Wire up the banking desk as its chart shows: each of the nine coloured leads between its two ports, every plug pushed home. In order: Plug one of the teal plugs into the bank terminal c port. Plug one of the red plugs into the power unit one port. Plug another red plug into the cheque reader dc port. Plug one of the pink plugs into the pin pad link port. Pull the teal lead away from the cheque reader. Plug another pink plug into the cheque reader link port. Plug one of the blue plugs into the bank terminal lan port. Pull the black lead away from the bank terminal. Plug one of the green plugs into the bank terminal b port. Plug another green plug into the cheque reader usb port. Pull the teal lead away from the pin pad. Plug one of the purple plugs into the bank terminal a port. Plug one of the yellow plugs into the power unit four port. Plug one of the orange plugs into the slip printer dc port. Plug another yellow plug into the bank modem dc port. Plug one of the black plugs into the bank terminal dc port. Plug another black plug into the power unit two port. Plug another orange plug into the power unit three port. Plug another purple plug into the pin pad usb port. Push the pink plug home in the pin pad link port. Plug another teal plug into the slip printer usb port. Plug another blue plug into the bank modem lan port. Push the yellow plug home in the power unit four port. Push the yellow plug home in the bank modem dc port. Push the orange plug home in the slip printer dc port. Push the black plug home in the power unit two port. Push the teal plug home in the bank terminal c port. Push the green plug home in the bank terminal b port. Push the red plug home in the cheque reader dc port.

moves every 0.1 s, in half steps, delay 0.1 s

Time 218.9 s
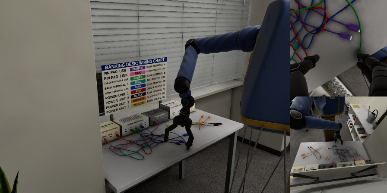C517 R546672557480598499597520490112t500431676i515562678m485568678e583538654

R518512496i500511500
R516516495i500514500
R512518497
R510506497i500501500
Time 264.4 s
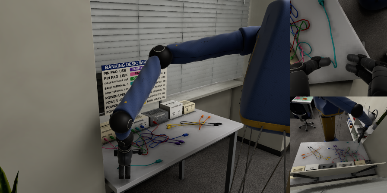C517 R472675497492588546505546412040t500468659i515531660m485530660e520540538

R502498501
hold
hold
R503490500493500500500
R503478502486500499500
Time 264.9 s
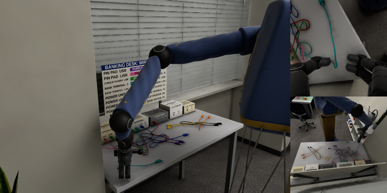C517 R472675497492588546505546412040t500468659i515531660m485530660e520540538

R504460508471498498500e500446597
R508446513458496496500t500501500i500499500e505412631
R514440521454494495500t500503499i500498499m500498499e514408645
R525444524456494495500t500502500i500498500m500498500e529438654
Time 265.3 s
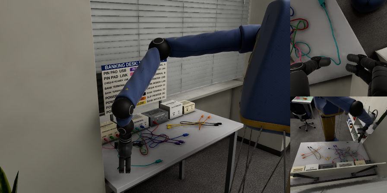C517 R472668498492596529507529405040t500468659i515531660m485530660e520528556

R534450531462486494500t500502499i500498499m500498499e539462652
R548460546475468496500t500504500i500495500m500496500
R563474560488450499500i500495500m500495500
R574488568497438500500i500495500
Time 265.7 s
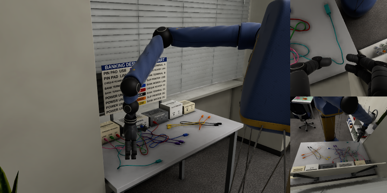C517 R479658504493600503520505402035t500471658i515528660m485528660e527516585

R576494575502434501500t500503500m500497500e538458579
R579500574504432501500t500499500i500499500m500499500e539458574
R579502574503432502500e542464571
R579502574503432502500t500499500i500499500e546468575
